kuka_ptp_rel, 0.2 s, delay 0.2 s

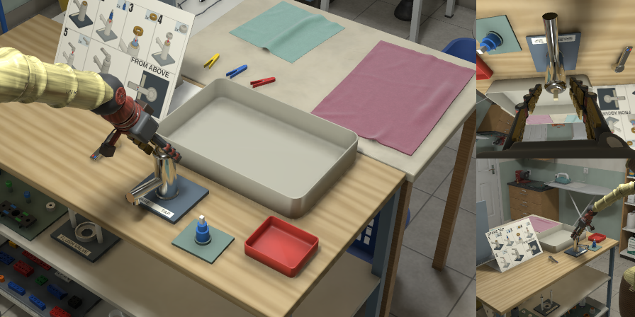R joints -17 1 11 116 -12 21 18, 599 149 149, 51 8 -86, -15 99 0, 64. Torso joints 70. Camera -201 -964 1299, 51 55 -66, 73 -69 -1

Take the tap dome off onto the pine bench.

PTP_REL {A1 -0.02, A2 0.17, A3 -0.06, A4 -0.24, A5 0.00, A6 0.23, A7 0.00}
GRIP(23.8)
